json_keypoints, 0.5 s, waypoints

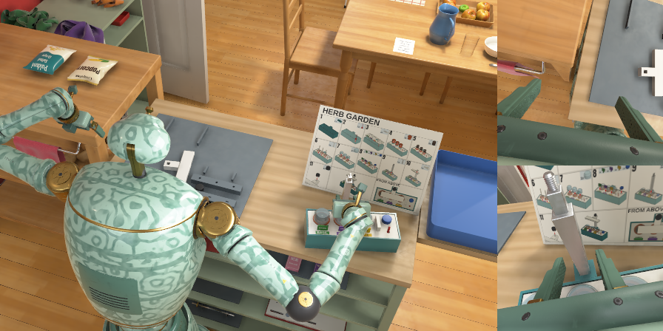R 426 -563 130, 84 21 -50, 25 -97 0, 45. L 362 332 227, 44 -1 -90, 0 -100 1, 110. Base. Camera -710 -568 1391, 67 20 -72, 30 -95 2
{"right": {"points": [326.0, -588.6, 190.3, 418.2, -531.2, 129.6, 434.5, -594.5, 129.8]}, "left": {"points": [309.6, 332.6, 335.3, 362.0, 266.9, 227.8, 362.0, 396.9, 227.0]}, "base": [0.0, 0.0, 0.000]}

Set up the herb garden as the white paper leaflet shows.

{"right": {"points": [310.1, -591.0, 266.5, 402.4, -534.0, 205.7, 418.5, -597.3, 206.0]}, "left": {"points": [308.6, 331.8, 334.7, 361.7, 266.7, 227.1, 361.7, 396.7, 227.0]}, "base": [0.0, -0.1, 0.000]}
